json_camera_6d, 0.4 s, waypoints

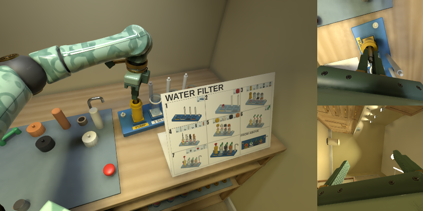R 113 746 218, -77 20 -61, 45 -51 -73, 110. L -89 -40 589, -14 68 72, 17 -70 69, 11. Base. Camera 1425, 0 -71 -71
{"right": {"position": [0.113, 0.746, 0.218], "rotation": [0.455, 0.837, -0.305, 0.448, -0.511, -0.734], "gripper": 0.110}, "left": {"position": [-0.089, -0.040, 0.589], "rotation": [-0.975, -0.220, 0.023, 0.173, -0.699, 0.694], "gripper": 0.011}, "base": [0.000, 0.000, 0.000]}

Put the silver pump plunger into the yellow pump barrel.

{"right": {"position": [0.113, 0.746, 0.218], "rotation": [0.455, 0.837, -0.305, 0.448, -0.511, -0.734], "gripper": 0.110}, "left": {"position": [-0.089, -0.035, 0.594], "rotation": [-0.975, -0.219, 0.023, 0.173, -0.700, 0.693], "gripper": 0.007}, "base": [0.000, 0.000, -0.001]}
